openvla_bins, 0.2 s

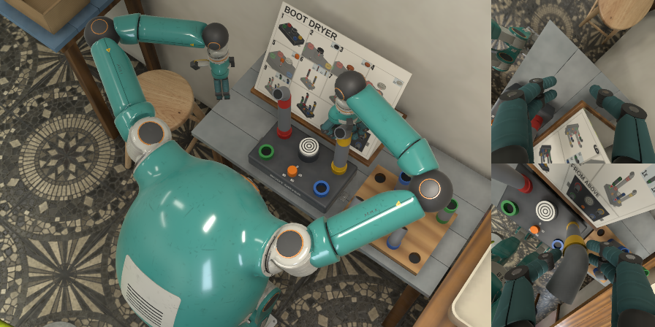R 260 -79 1629, 8 42 90, 99 -14 -2, 36, tips 0 -26 145, 12 28 147, -12 27 146. L -66 -234 1852, 6 45 89, -2 -89 45, 50, tips 0 34 145, 12 -33 146, -12 -33 147. Base. Camera 1701, -6 -44 -89

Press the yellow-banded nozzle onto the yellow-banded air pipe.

127 127 128 128 128 128 121 128 121 129 128 134 128 128 137 128 128 128 128 128 128 128 101 128 128 128 128 128 128 128 128 128 128 128 128
